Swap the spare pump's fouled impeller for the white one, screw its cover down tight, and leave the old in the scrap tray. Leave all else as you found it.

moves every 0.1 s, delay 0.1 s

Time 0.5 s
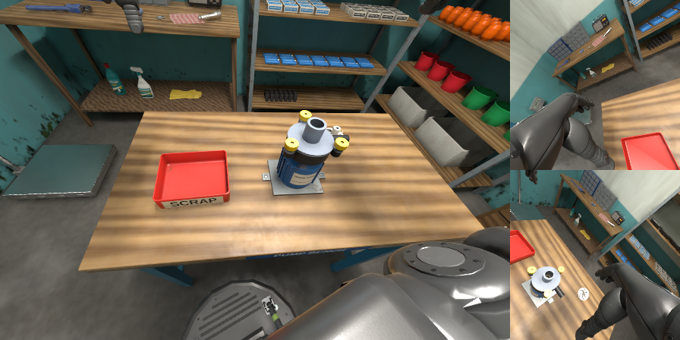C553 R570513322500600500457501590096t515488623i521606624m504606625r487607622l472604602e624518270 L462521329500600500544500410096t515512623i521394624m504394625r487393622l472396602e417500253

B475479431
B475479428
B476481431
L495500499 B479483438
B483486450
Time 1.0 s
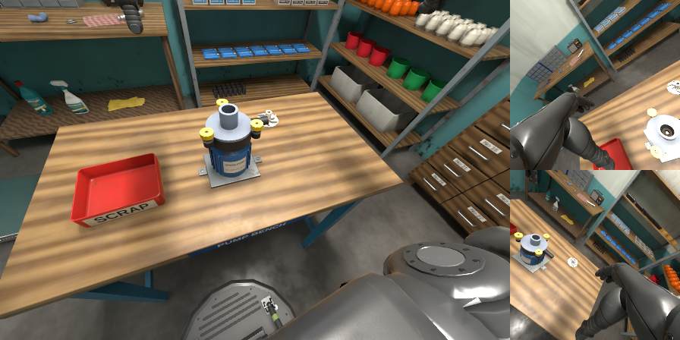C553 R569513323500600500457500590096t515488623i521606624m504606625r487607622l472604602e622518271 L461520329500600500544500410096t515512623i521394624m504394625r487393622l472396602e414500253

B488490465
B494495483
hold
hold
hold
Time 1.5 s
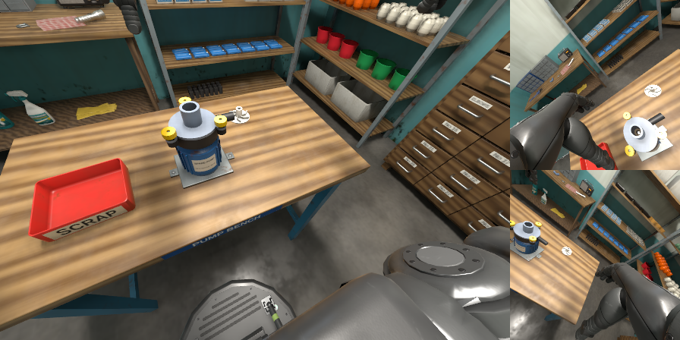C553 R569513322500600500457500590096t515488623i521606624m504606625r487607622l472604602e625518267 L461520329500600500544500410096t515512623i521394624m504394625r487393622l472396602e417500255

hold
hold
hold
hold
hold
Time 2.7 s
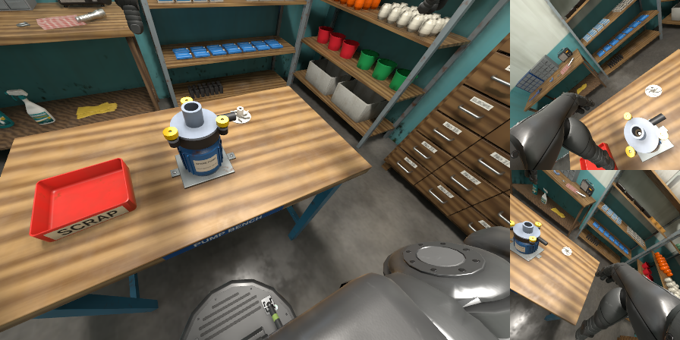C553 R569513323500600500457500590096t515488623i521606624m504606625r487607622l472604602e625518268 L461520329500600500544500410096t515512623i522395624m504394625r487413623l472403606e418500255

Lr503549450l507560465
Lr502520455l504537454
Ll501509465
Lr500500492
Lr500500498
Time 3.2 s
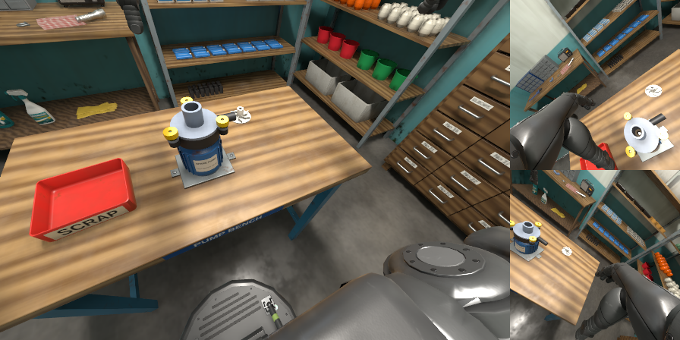C553 R569513323500600500457500590096t515488623i521606624m504606625r487607622l472604602e625518268 L461520329500600500544500410096t515512623i523394624m506394625r490460568l478462563e418500255

Lr500500499l501500498
Ri501500500r500487501l500497502
Ri502500500m501500500r500460494l502476507
Ri502500500m502500500r502439468l506444494
Rm502500500r503450451l507440465
Rr502476457l504463454
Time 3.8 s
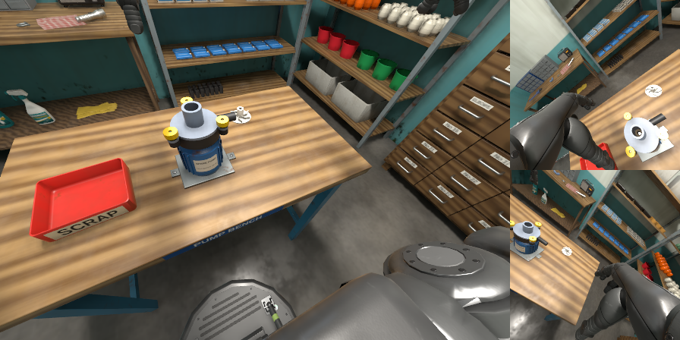C553 R569513323500600500457500590096t515488623i523605624m505606625r487563613l474575609e625518268 L461520329500600500544500410096t515512623i523394624m506394625r490460566l479461560e418500255

Rr501495479l501492467
Rl500501486
Rr500500495l501501494
Rr500501495
R500499500500498502500
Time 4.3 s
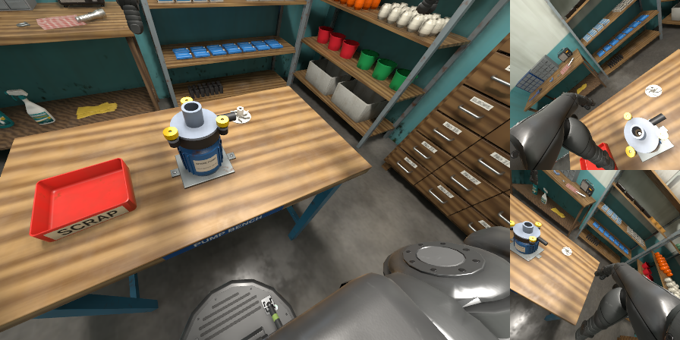C553 R569513323500600500457500590096t515488623i523606624m506606625r490539569l479539560e625518268 L461520329500600500544500410096t515512623i523394624m506394625r490460566l479461560e418500255

R501500502500496504500e504510503
R503502505501494507500e506516504
R503502507501492510500e507521506
R503503509502489513500e507527510
R501503512503486515500e506530514
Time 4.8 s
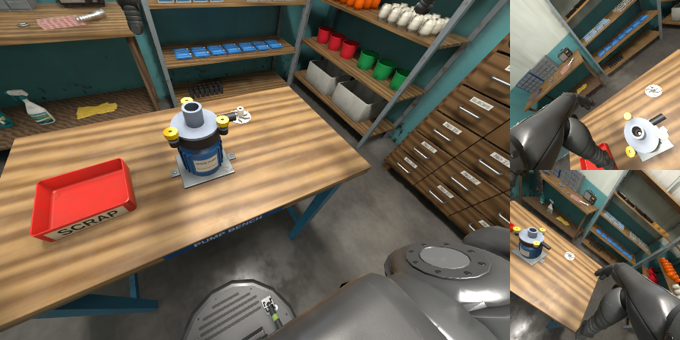C553 R570514325491600500450495587096t515488623i523606624m506606625r490540566l479539559e627523269 L461521329500600500544500410096t515512623i523394624m506394625r490460566l479461560e418500255

R498503515505483517500e504534519
R494502518506481519500e501536524
R489500521508479520500e497537529
R483497523510478521500e493536533
R475493524512477522500e486534539
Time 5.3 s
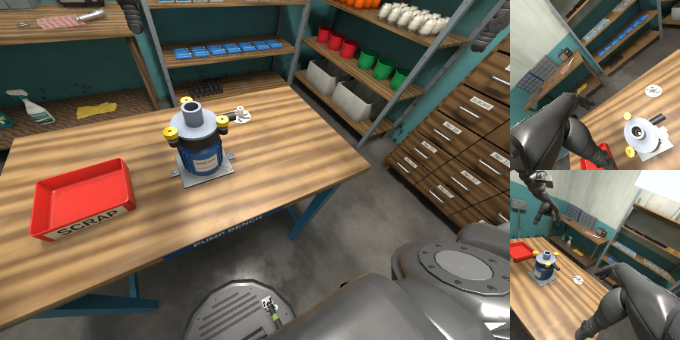C553 R567515333462593501432471568096t515488623i523606624m506606625r490540566l479539559e628539279 L461520329500600500544500410096t515512623i523394624m506394625r490460566l479461560e417500255

R467488524513477522500e481529543
R459483524514477521500e474523547
R452478522516478520500e470512545
R446491522512480511500e466506543
R443514523506483498500e464499540
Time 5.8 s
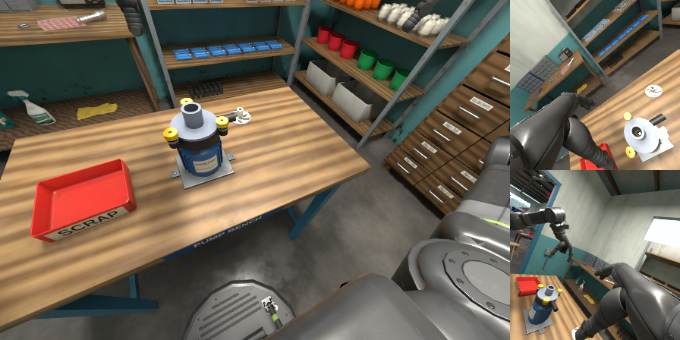C553 R550509345432573499430435529096t515488623i523606624m506606625r490540566l479539559e617552300 L461521329500600500544500410096t515512623i523394624m506394625r490460566l479461560e417500255

R442534522503485486500e462494537
R443540518503486481500e461491533
R444537512505487480500e461487529
R448532506506487479500e462482524
R453528502507488479500e462479521
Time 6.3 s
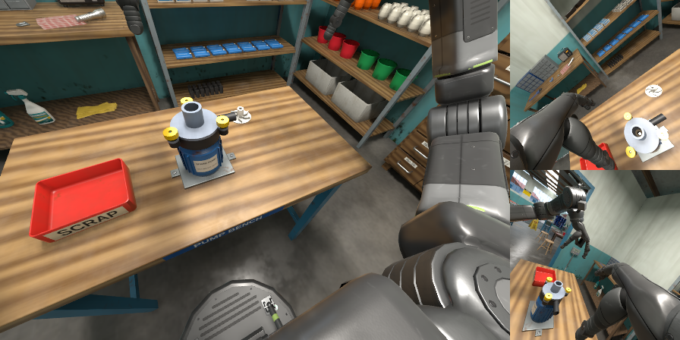C553 R523523354448585488415448503096t515488623i523606624m506606625r490540566l479539559e598549317 L461521329500600500544500410096t515512623i523394624m506394625r490460566l479461560e418500254

R459525500507489479500e464478517
R465521499508490481500e467478513
R472516499508492482500e472478508
R479512498508493484500e475480506
R483509498507494486500e478484504
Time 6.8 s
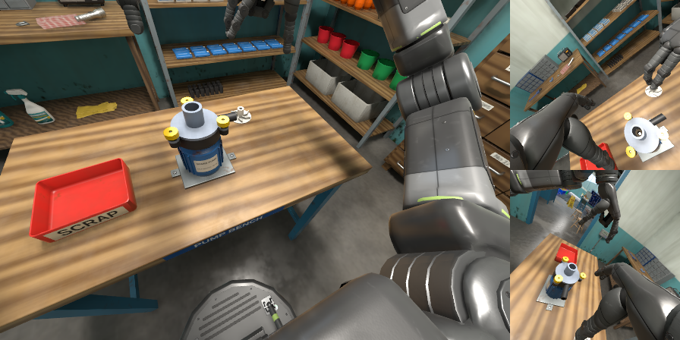C553 R505536355481598492404480481096t515488623i523606624m506606625r490540566l479539559e582538325 L461520329500600500544500410096t515512623i523394624m506394625r490460566l479461560e418499254

R488507498505495489500e482486503
R491504499504497492500e486489502
R495502499503498495500e493493500
hold
hold
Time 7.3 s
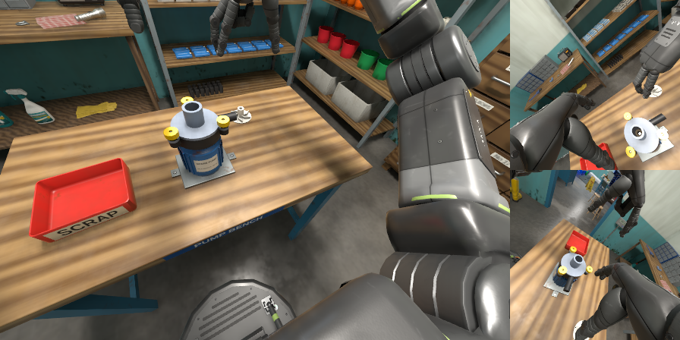C553 R500539356499600500404499473096t515488623i523606624m506606625r490540566l479539559e574532326 L462520328500600500544500410096t515512623i523394624m506394625r490460566l479461560e418499254

hold
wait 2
R499498498
R499497497
hold
R499498497
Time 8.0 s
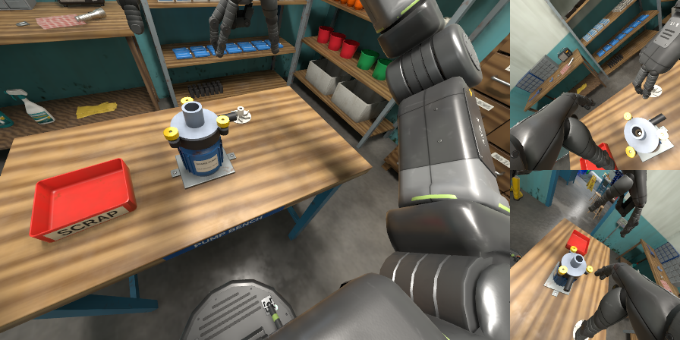C553 R500539355500600500404500473096t515488623i523606624m506606625r490540566l479539559e574531326 L462520329500600500544500410096t515512623i523394624m506394625r490460566l479461560e418499255

hold
hold
hold
R493502497t500505501i500491501m500494500 L496503484500503500500t500495501i501509501m500506500
R487505495t500511501i500486501m500489500 L492508468500506500500t500489501i501514501m500511500
R482507493t500511501i501486500m500488500 L487511456500509500500t500489501i500514500m500512500
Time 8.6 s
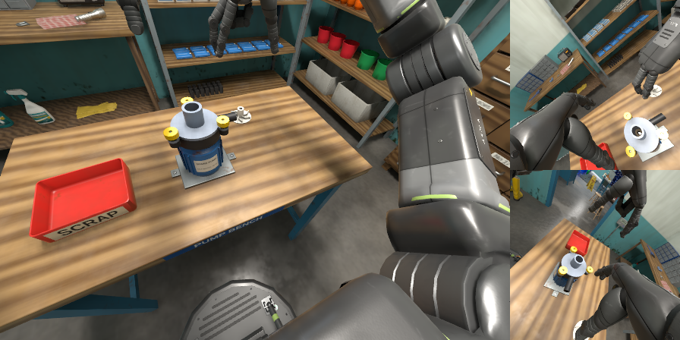C553 R499539355500600500404500473096t515489623i523603625m506605625r490540566l479539559e574531326 L461521327500600500542500409096t515511623i523397625m506395625r490460566l479461560e416500254

R481507493t500513500i501489500m500488500 L486511453500510500500t500487500i500511500m500512500
R481507493t500512500i500488500m500488500 L489510460500508500500t500488500i500512500m500512500
R481508493t500512500i500487500m500488500 L493507470500506500500t500488500i500513500m500512500
R480509493t500513500i500490500m500488500 L497504484t500487500i500510500m500512500
R479510494t500510500m500493500 Lt500490500m500507500
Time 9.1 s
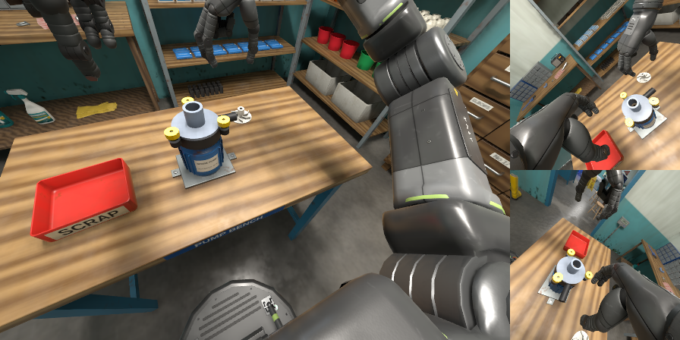C553 R489544352500600500404500473056t515510624i524578625m506583625r490540566l479539559e569533328 L456526308500600501529501404055t515490624i524422625m506417625r490460566l479461560e400504243

R478510493t500503500m500495500 Lt500497500m500505500
R478510493t500502500i500499500m500496500e489500502 Lt500498500i500501500m500503500
R478509492t500502500i500497500m500498500 Lt500498500i500503500r500500499e500498498
R478509492t501512498i499493499m500494498r500500497l500500498 L500498498t500488498i499507499m500506498r500500497l500499498
R479509493500501500500t500502500i500499500m500498500r500500499l500500501 Lt500498500i500501500m500501500r500499500l500499500
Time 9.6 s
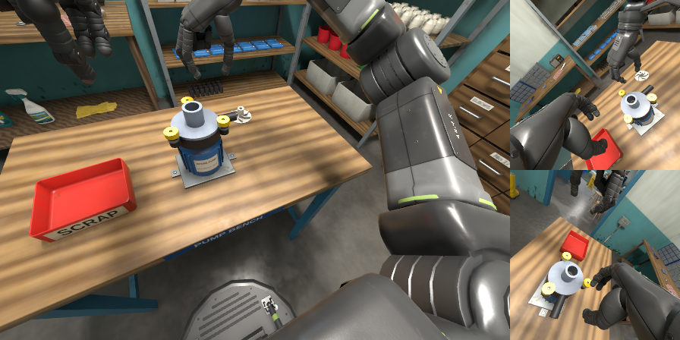C553 R480549350500600500404500473043t515517624i524574625m506575625r490540566l479539559e564534329 L456527307500600500529500404043t515483624i524426625m506424625r490460566l479461560e400504242

R480510493t500498500i500503500m500501500r500500501l500500501 Lt500502500i500497500r500500501
R482509495t499495501
R484508495r500500501
R486508495
R488509495
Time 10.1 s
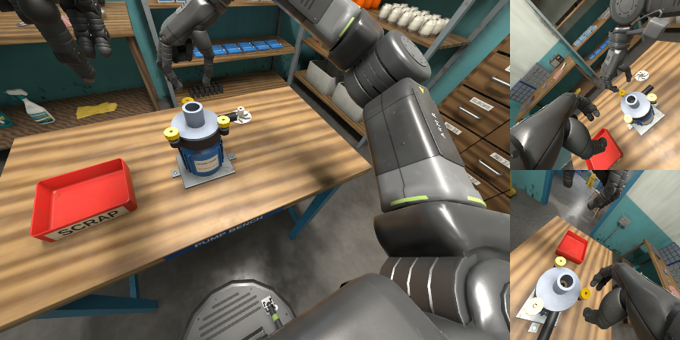C553 R470554347500600500404500474041t515519624i524575625m506575625r490540566l479539560e558536330 L456527307500600500529500404041t515481624i524425625m506426625r490460566l478460560e400503242

R492509496
R496509498
R498509498
R498509498
hold
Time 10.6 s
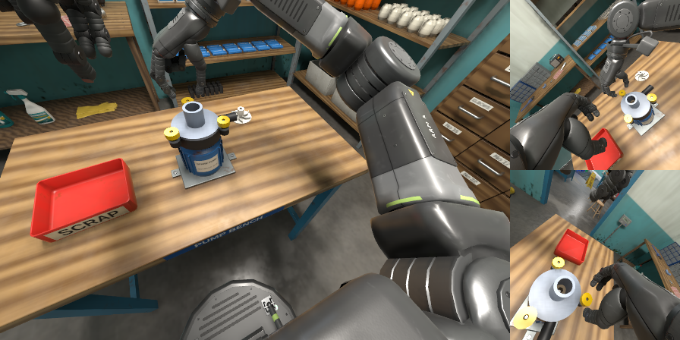C553 R467559346500600500404500474042t515519625i524575625m506575625r490540566l479539560e556538331 L456527307500600500529500404041t515481624i524425625m506426625r490460566l478460560e400503242

hold
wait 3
R501499499 L500499498
R501499500 L500498498
hold
hold
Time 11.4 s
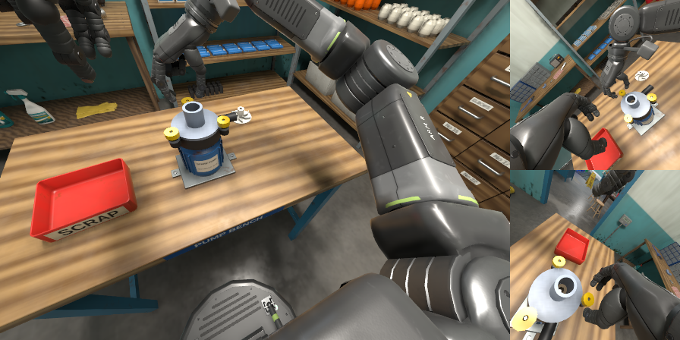C553 R466561346500600500404500474042t515519625i524575625m506575625r490540566l479539560e557539331 L456527307500600500529500404041t515481624i524425625m506426625r490460566l478460560e400503242

hold
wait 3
R501507498t500506500i500496500m500496500
R502515496500499500500
R501514486t500505500i500495500m500496500
R497505481t500501500i500501500m501500500
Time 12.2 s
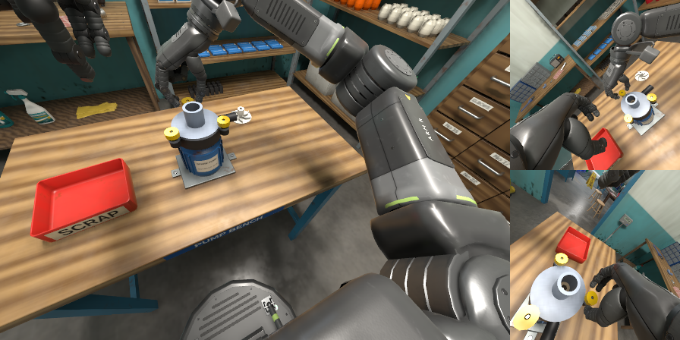C553 R467565346500600500404500473033t515524625i524572625m506572625r490540566l479539560e558540331 L456527307500600500529500404041t515481624i524425625m506426625r490460566l478460560e400503242

R489498501t501508498i500497499m500497499r500500499l500500499e489496500 L500499498
R485498527t500501500i500498500m500498500l501500500e476495500
R498499533t500505499m500498500
R515499520t494520495i499495499m500495498r500501498l500500498
R524499487t500527491i499489497m500489496r500500497l500500497
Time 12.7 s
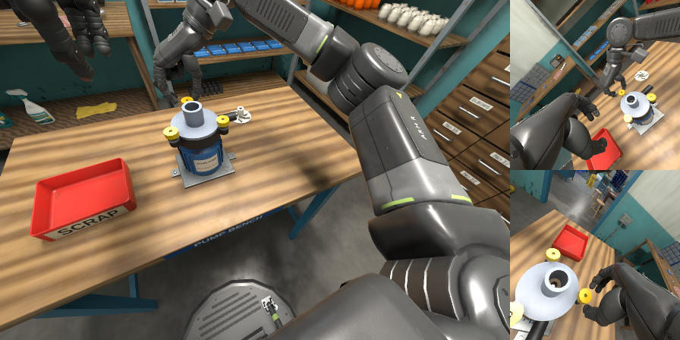C553 R466565351500600499404500473023t516530623i523568625m506568624r490540565l479539559e555540331 L456527307500600500529500404041t515481624i524425625m506426625r490460566l478460560e400503242

R520498462501500500500t499495501i500501500m500500501r500500501l500500501
R501499456i501497500l500500502
R484500464t503483504i501493499m501503502e489495500
R475498507t501493501i500498500m501498500
R478499543t500498500
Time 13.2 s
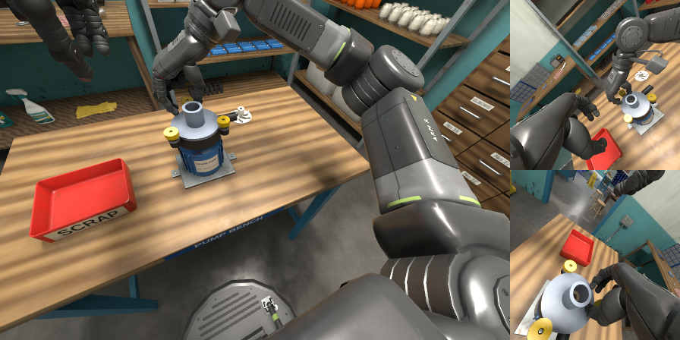C553 R465564339500600501404500473029t515525624i524568625m506569625r490540566l479539559e560540331 L456526306499600501529501404041t515481624i524425625m506426625r490460566l478460560e400503242

R501502547t500501500
R523502529t492507500
R532500485t495506499i500501500e537503499
R524496452t498502500e540500497
R500497447i501496500e515497498
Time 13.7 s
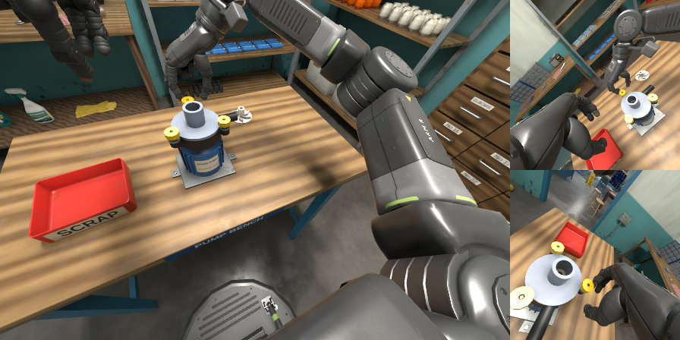C553 R470565348500600500403500474034t515525624i522579626m507569626r490540566l479539560e559541330 L456527306500600500529500404041t515481624i524425625m506426625r490460566l478460560e401503241

R480499468i501489499m501493498
R469498514i500497500
R475501546i501500500
R501501547i500501500
R524501528t490507499e514502500
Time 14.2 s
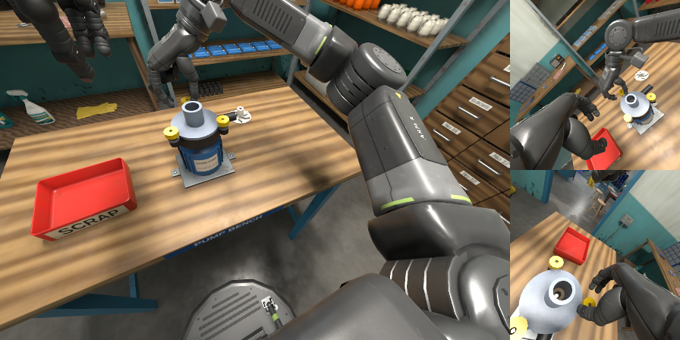C553 R462564350501600500404501473037t525516626i524568625m507568625r490540566l479539560e552540332 L456526307500600500529500404041t515481624i524425625m506426625r490460566l478460560e400504243

R532499484t495506499e537502499
R524496452t498502500e540500497
R500497447t498500500e512499499
R480499469i500491499e484497501
R469498514i500498500m500496499e463497502
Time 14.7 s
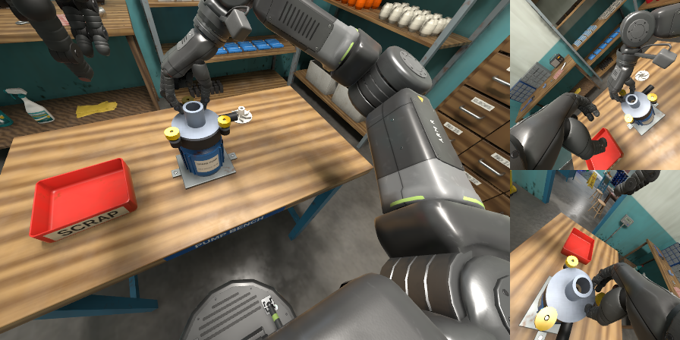C553 R467564339500600501404500473028t515525624i524568626m507569625r490540566l479539560e560540331 L456526306499600501529501404041t515481624i524425625m506426625r490460566l478460560e400503242

R476501546m500499500e461499501
R502501547i500501500
R524501527t490507499
R532499484t495506499
R524497452t498502500e540501497
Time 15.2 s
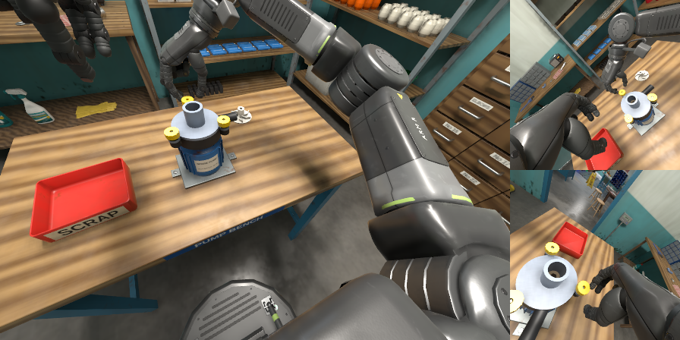C553 R468565353501600500404500473029t517524624i524569626m507568625r490540566l479539560e554540330 L456527307500600500529500404041t515481624i524425625m506426625r490460566l478460560e400503242

R500497447t498501500i501495499
R480498468i501490498
R470498513i500498500 L501499498500501500500
R476501546 L498501502
R501501547
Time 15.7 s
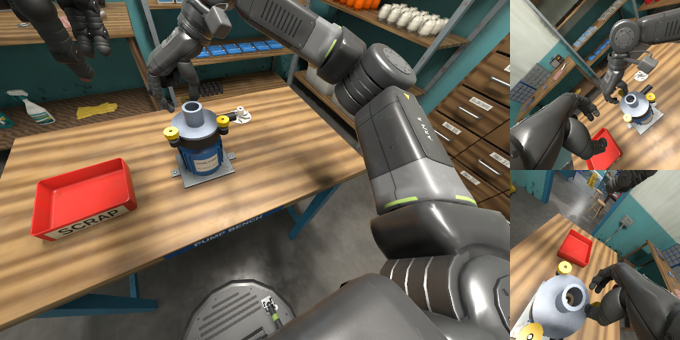C553 R463564344501600500404501473029t522524625i524568625m507568625r490540566l479539560e556540332 L456526307500600500528500404041t515481624i524425625m506426625r490460566l478460560e400503243

R524501528t490505500e514501500
R531500485t494506499e537502499
R525497453t498502500e541500497
R500497447t498501500
R481498468i501490498
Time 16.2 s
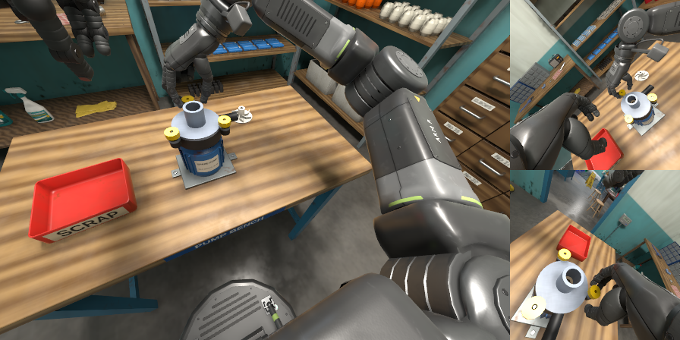C553 R471564342500600500404500474033t515526625i523572626m506576627r490540566l479539560e563540329 L456526306500600500528500404041t515481624i524425625m506426625r490460566l478460560e401503241

R470498513i500498499
R476501546
R501501548e484500500
R523501528t488506499
R531499484t494506499
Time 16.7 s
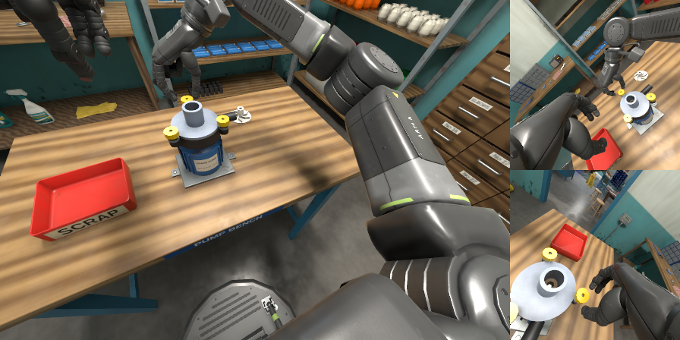C553 R464564353501600500404500473030t517523625i523568625m507568625r490540566l479539560e552540331 L456527307500600500528500404041t515481624i524425625m506426625r490460566l478460560e400504242

R524497451t499501499
R500498447i501497500e516498498
R481499471i500492499
R469499515i500498500
R476501546i501500500
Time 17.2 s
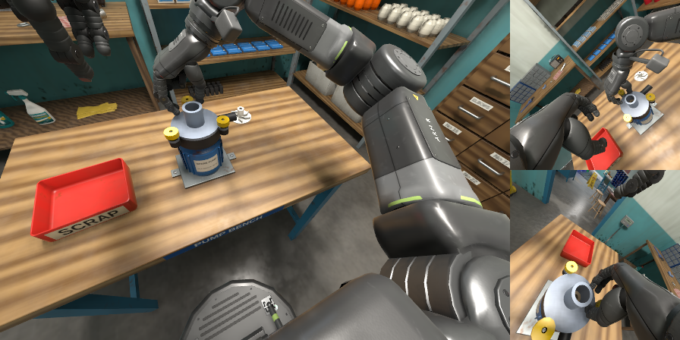C553 R464564342500600501404500473028t515525624i523568625m507568625r490540566l479539560e556540332 L456526307500600500528500404041t515481624i524425625m506426625r490460566l478460560e399504243

R501501546i500501500
R522501525t492510500
R528499484t497505500e534502499
R518496457501499501500t499501500e532499498
R502498467500492500500
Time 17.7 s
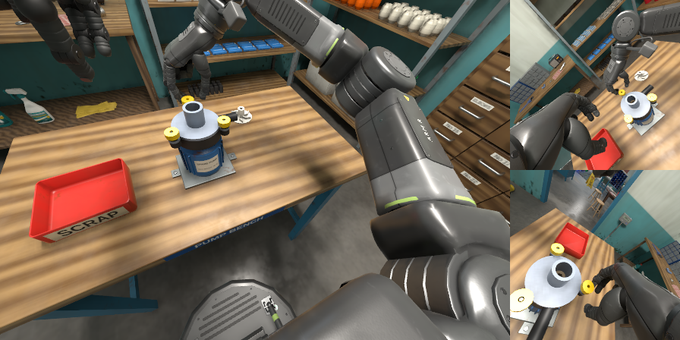C553 R469565348500600500404500473032t515526625i523576626m507569625r490540566l479539560e558541330 L456527307500600500528500404041t515481624i524425625m506426625r490460566l478460560e400504241

R493501497500486499500i500494499
R490502512499488499500i500498500m500496499
hold
Rm500499500
Ri500501500m500501500
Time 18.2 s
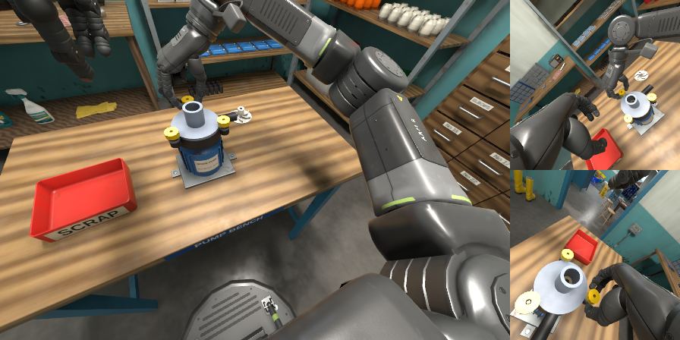C553 R467565346501600499408500460027t515525624i523568625m507567625r490540566l479539560e555541331 L456527307500600500528500404041t515481624i524425625m506426625r490460566l478460560e400504242

hold
hold
hold
R499500499
hold
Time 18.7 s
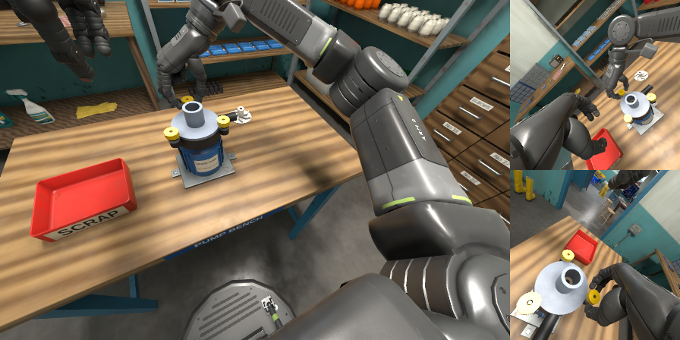C553 R467565346501600500408500460028t515525624i524569625m507568625r490540566l479539560e555541331 L456527307500600500528500404041t515481624i524425625m506426625r490460566l478460560e400504242

hold
hold
R500498499t500505500i500495500m500495500 Lt500499500m500501500
R500497499501501501500 Lt500494500i500502500m500503500r500500499l501500499
Ri500495500m500495500 Lt500498500m500502500r500499500l501500500
R501498498500501500500t500499500i500495500m499500500 Lt500497500m500502500
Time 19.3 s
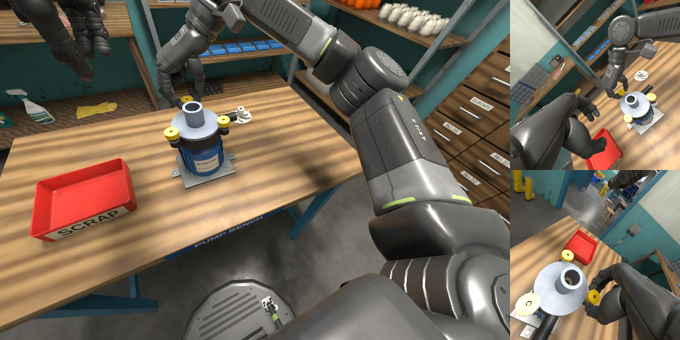C553 R467565346500600500408500461022t515528625i524565625m507565626r490540566l479539560e555541331 L456527307500600500528500404037t515478624i524426625m506427625r490460566l479460559e400504242

R501499498500502500500t500503499i500499499m500498499 Lt500501500i500501500m501500500
R500499499500506500500t501510498i499497499m500495498r500500498l500500499 Li500501500
R500499499500517500500t502516496i499495498m500493497r500500497l501500497
R500498499500526500500t501512497i499496499m500494498
R500497499500523500500i499495499r500500497l501501497e517492497
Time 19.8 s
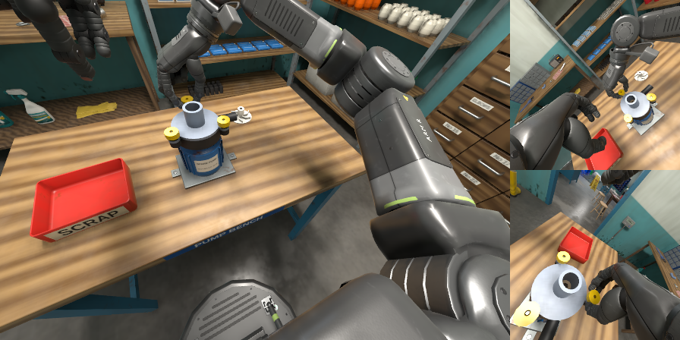C553 R467565346500600500403500475020t515529624i524563625m507565625r490540564l479539558e557541331 L456527307500600500528500404036t515479624i524428625m507428625r490459566l479460560e400504242

R500497499r500500497
R500497499500489500500m499493498r500500497l500500498
R500497499500471500500t500511497r500500497l500500498 L500501500500498500500
R500498499500462500500l500500498 L503508505500490500500
R500496499500464500500r500501497l500501498 L507517510500481500500
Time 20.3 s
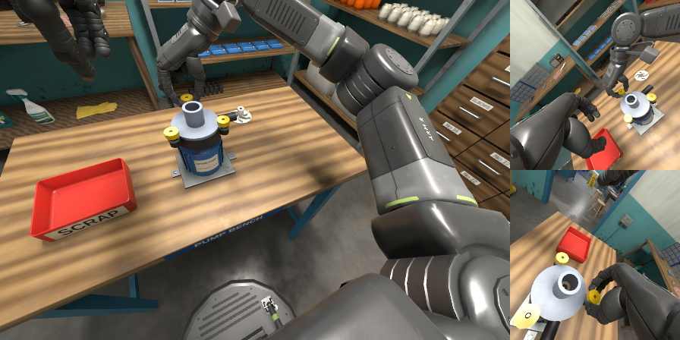C553 R467564346500600500406500466020t515529624i523564625m506565626r490540560l479540554e558540331 L456527307500600500530500405036t515479624i524428625m507428625r490459566l479460560e400503242

R500494498500476500500t500513496i500494498m500492497l500501498 L511525513500473500500
R501489498t500514496i499493498l500501498 L513529515500469500500e532488519
R501486499r499501499 L512530516501467500500e537485517
R502485502i499494498l500501499 L511529514501467500500e538489518
R505491516500504500500t501515496r500501499 L508527511500471500500e536492516
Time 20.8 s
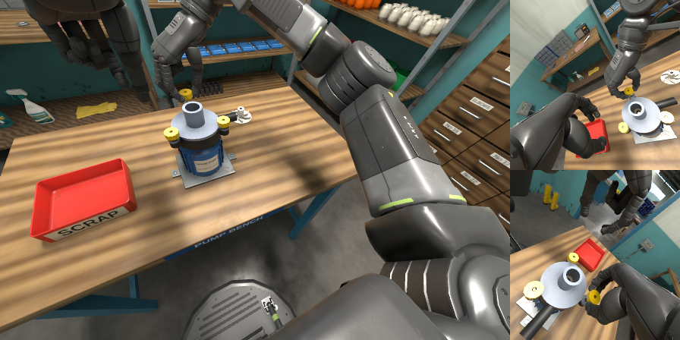C553 R467560346500600500419500442019t515529624i523563625m506564626r490541557l478541551e548540331 L461540314500600500571500429036t515479624i524428625m507428625r490459566l479460560e412499250

R510498532500507500500r500501499 L506525509500476500500e531495514
R514509545500511500500r500501499 L504525507500485500500e519501512
R515519547501511500500 L504528504
R513535539501509500500 L502530502
R508546526501505500500e503520503 L501528501
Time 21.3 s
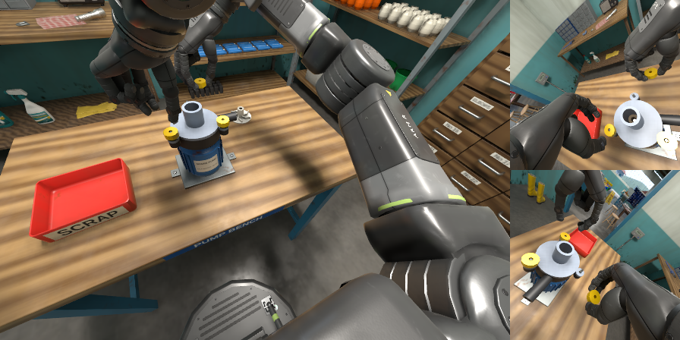C553 R472563364500600500411500453019t515529624i524563625m506564626r490543556l478542551e547539330 L464554318500600499588500452036t515479624i524428625m507428625r490459566l479460560e424498257

R504556513e506525503 L500526500
R501557504e507528502 L501522499501500500500
R500558499e507531501 L500513498
R500557498e505530500 L500505498
R500546498e502524500
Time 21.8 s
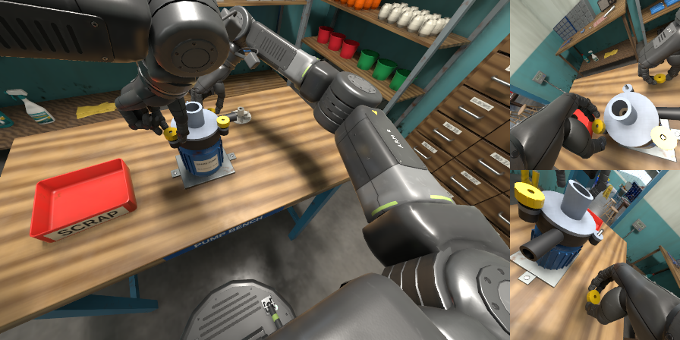C553 R474591369500600500410500456019t515529624i524563625m506564626r490543556l478542551e550552331 L464565319500600500588500452036t515479624i524428625m507428625r490459566l479460560e424503260

R500535498e500518500
R500518499500500500500
hold
hold
hold
hold
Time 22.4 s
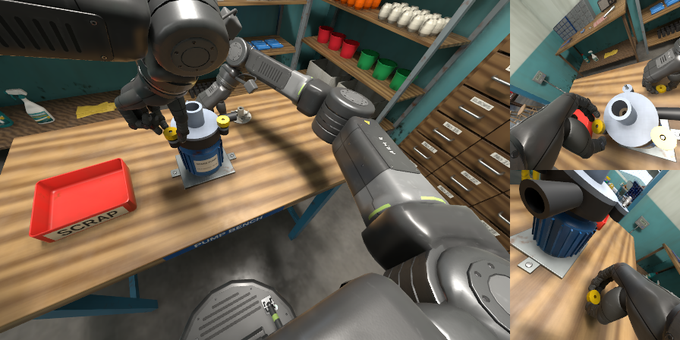C553 R474604369500600500410500456019t515529624i524563625m506564626r490543556l478542551e551559331 L464565319500600500588500452036t515479624i524428625m507428625r490459566l479460560e424503260

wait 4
Rt500508498i499497499m500496498 L499500499t500496500i500504500m500504500
R499499498500499500500t501500500i500499500m500499500 L498500498i500502500m499502500r500500499
Rt500499500i500501500m500501500 L490500492t500499500r500501500
R500499498500500500500t500499500i500502500m500502500 L485499489t500499500i500501500m500501500
R500499499t500498500i500502500m500503500 L493498508t500493499i500504500m500504499r500500499l500500499
Rt500497500i500503500m500503500 L509498530t500499500i500501500m500501500r500499500l500501500
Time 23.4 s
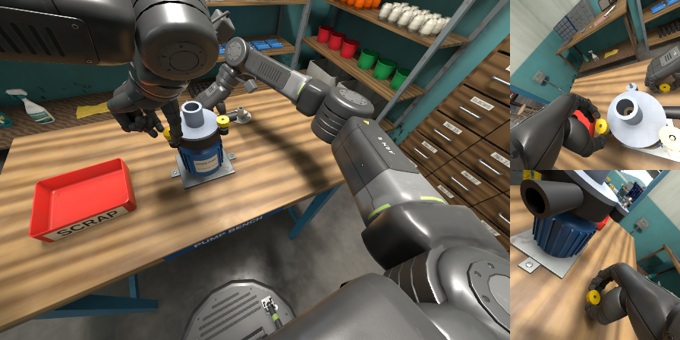C553 R474604369500600500411500455023t515527624i524564625m506566626r490543556l478542551e551559331 L461565317500600500588500452031t515476624i524430625m506430625r490460566l479460560e420503259

Rt500492500i500508500m500508500r500500503l501498502 L523499525t502493499i500502499m500503499r500500499l500500499
R501498500i500508500r500499504l500499503 L525500503t509493500i500499500m500499500r500500501l500500501e522498508
R500492499r500498507l501498506 L509500473500500500500
R499486497t500497500m500502500l500499504 L487498458t500502501
R499482497i500501500r500500503 L469498468
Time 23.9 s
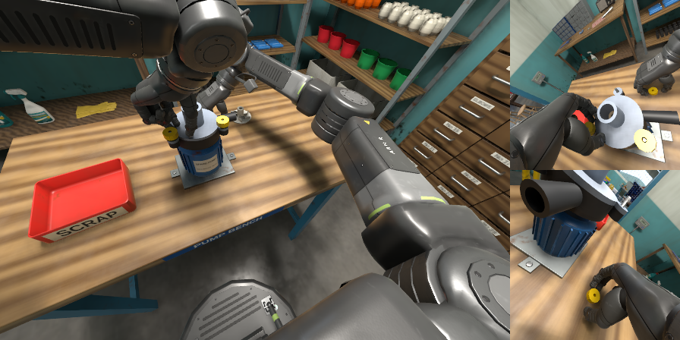C553 R474603369500600500410500456039t515520624i524573625m506574626r490541560l478540554e550559331 L468565321500600501588500452028t516473624i524432625m507427626r490460566l479461560e427503262

R499483497r500500502l500500502 L467499492t499501500m499507499
R500489499r500500502 L489499527i499504500m500502500
Rr500500502 L516500546i500501500
Rr500500502l500500501 L536500531m500499500e539507524
L537499504t512492501e527502513
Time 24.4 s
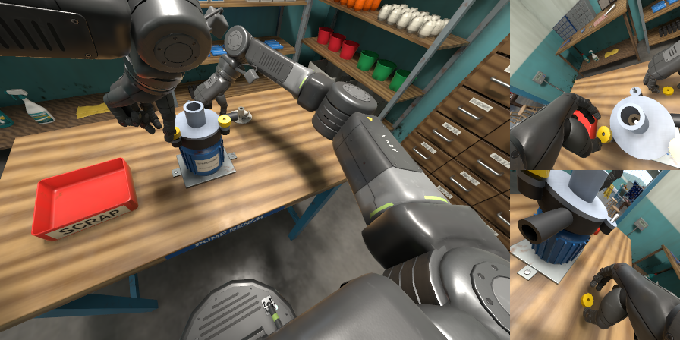C553 R474597370500600500410500456041t515519624i524574625m506575626r490541565l478540558e551557332 L461565323500600499588499452034t500481623i523432626m506432625r490460567l479461560e423505262

L512500468t508492500e495495494
Rl501499501 L483498449t503498500
L462497462t502500500
L464499491m499511498
L489498530t499501500i499505499m500503500
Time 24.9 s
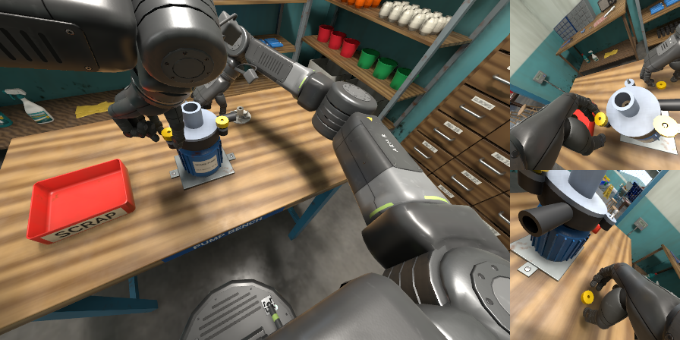C553 R474597369500600500410500456041t515519624i524574625m506575626r490541566l479539560e551556331 L461564313500600501588500452029t516474624i524430626m506431625r490460567l479461560e417503257

R502501501500501500500 L517500549i500501500m500501500
L536500533m500499500
L537499504t511493501e529498511
L512500468t508492500e498489491
L483497449t503498500
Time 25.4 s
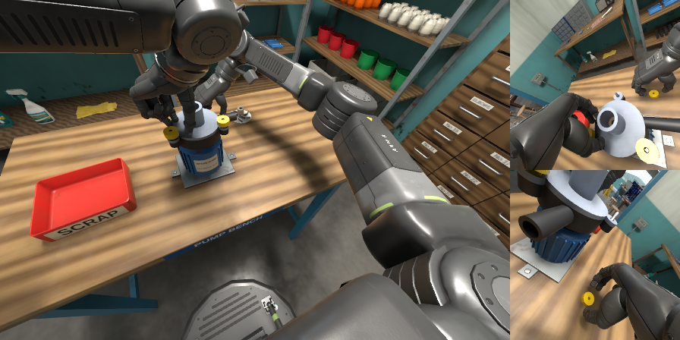C553 R474598369500600500410500456041t515519624i524574625m506575626r490541566l479539560e550556331 L468565325500600499588500452030t513476625i524432625m506432625r490460567l479461560e428506265

L463498463t502500500
L464499491m498511498
R501498498 L488499530i498505499m500503500
L516500549i499501500m500501500
L536500532m500499500e540506524
